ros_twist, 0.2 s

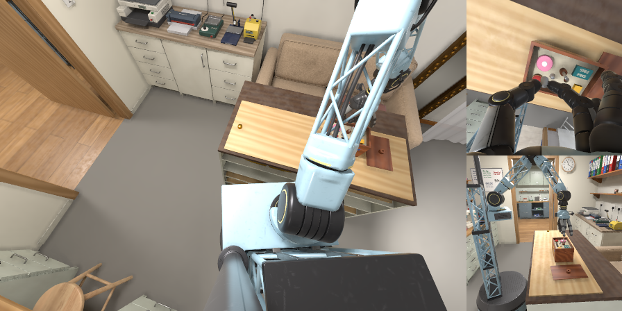R 529 -419 211, -3 0 -100, -10 -100 0, 12, tips 0 -18 176, 30 110 168, 0 17 178, -30 110 168. Camera 1 200 952, 43 -2 -90, -5 -100 0

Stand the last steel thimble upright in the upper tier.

twist: {linear: {x: -0.130, y: -0.197, z: -0.084}, angular: {x: 0.02, y: -0.07, z: 0.04}}
gripper: {position: 0.000}
thumb: {thumb_x: 0.000, thumb_y: 0.000, thumb_z: 0.000}
index: {index_x: 0.000, index_y: 0.000, index_z: 0.000}
middle: {middle_x: 0.000, middle_y: 0.000, middle_z: 0.000}
ring: {ring_x: 0.000, ring_y: 0.000, ring_z: 0.000}
